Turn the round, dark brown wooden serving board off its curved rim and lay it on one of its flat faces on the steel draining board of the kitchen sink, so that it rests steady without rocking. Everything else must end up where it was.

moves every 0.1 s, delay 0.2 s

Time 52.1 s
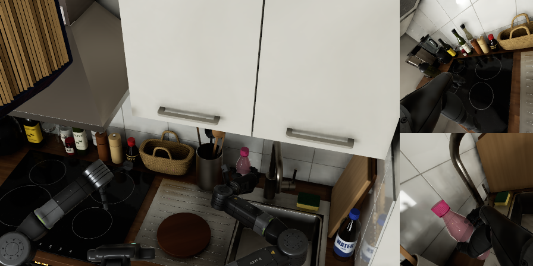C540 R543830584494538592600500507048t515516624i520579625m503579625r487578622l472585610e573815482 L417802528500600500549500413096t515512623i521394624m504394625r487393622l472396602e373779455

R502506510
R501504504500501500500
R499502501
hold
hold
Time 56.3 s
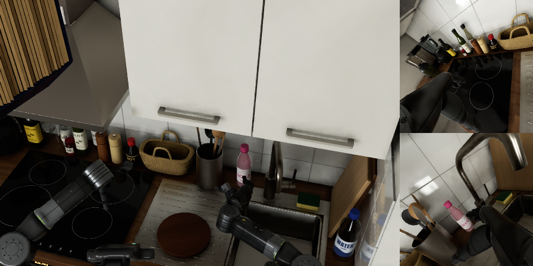C540 R530823559464537586592500538095t515492624i521602625m503602626r487602622l472602604e579809455 L416802528500600500549500413096t515512623i521394624m504394625r487393622l472396602e373779455

hold
hold
hold
hold
hold
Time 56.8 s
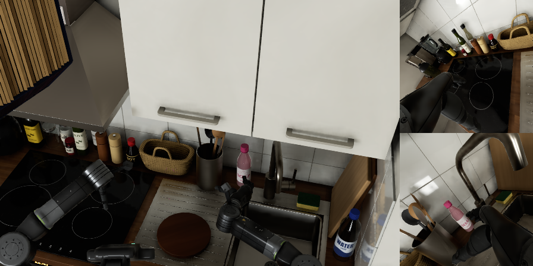C540 R530823559464537586592500538095t515492624i521602625m503602626r487602622l472602604e579809455 L416802528500600500549500413096t515512623i521394624m504394625r487393622l472396602e373779455

done
